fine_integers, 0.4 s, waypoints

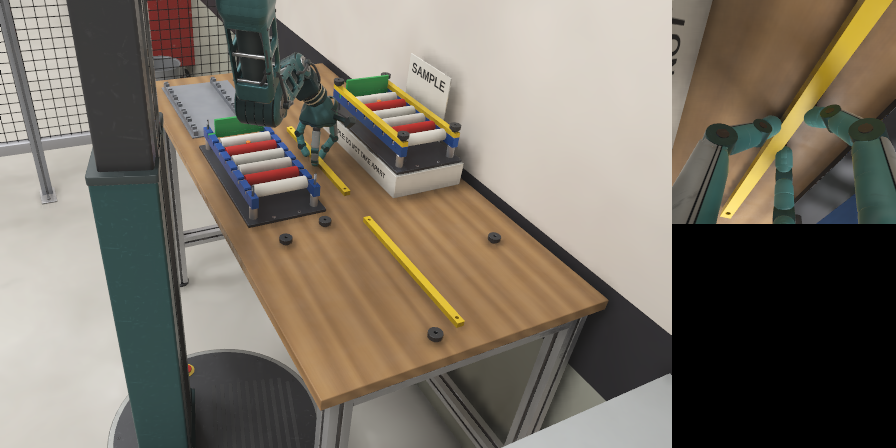R 284 359 12, 0 0 -100, -97 -25 0, 32, tips 0 -12 152, 26 15 153, -26 15 153. Base. Camera 16 -981 756, 20 80 -57, 98 -19 7
28393,35892,1246,-24879,19178,-12,3175,0,-1200,15236,2625,1516,15298,-2617,1511,15344,0,0,0

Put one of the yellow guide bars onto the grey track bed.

27984,35662,5164,-24860,19206,-69,1862,0,-703,15313,2421,1413,15194,-2514,1409,15140,0,0,3
